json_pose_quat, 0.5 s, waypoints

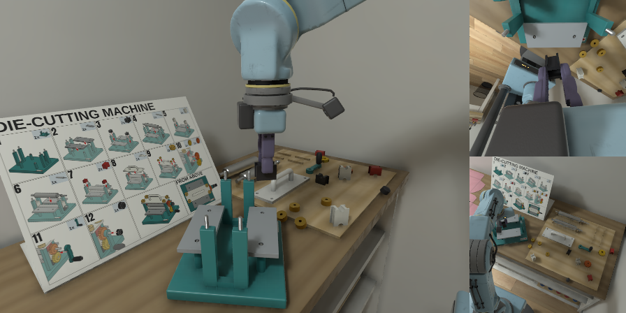R 449 145 194, 0 0 -100, 73 -69 0, 19. Base. Camera 227 464 336, 64 -70 -32, -75 -66 -3
{"arm": {"position": [0.449, 0.145, 0.194], "rotation": [0.001, -0.919, -0.395, -0.002], "gripper": 0.019}, "base": [0.000, 0.000, 0.000]}

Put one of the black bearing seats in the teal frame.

{"arm": {"position": [0.455, 0.240, 0.185], "rotation": [0.004, -0.954, -0.301, -0.003], "gripper": 0.013}}
